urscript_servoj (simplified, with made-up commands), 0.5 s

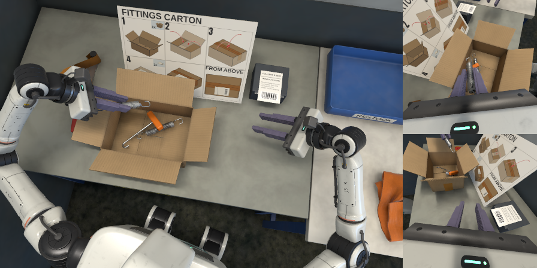R joints 66 40 -39 87 -78 84 -39, 543 -114 157, 13 76 -64, 98 -17 0, 35. L joints 66 68 -27 109 -75 97 -9, 442 280 203, 31 -47 -83, -79 -62 5, 20. Torso joints 210. Base. Camera 224 -44 995, 26 10 -96, 35 -94 0
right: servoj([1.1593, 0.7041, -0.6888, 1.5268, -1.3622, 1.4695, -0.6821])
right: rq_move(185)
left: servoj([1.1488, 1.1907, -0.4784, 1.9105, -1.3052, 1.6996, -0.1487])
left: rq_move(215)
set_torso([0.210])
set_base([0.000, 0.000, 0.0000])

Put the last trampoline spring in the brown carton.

left: servoj([1.1869, 1.0703, -0.5557, 2.1207, -1.3188, 1.7466, -0.0598])
left: rq_move(234)
set_base([0.000, 0.000, 0.0002])
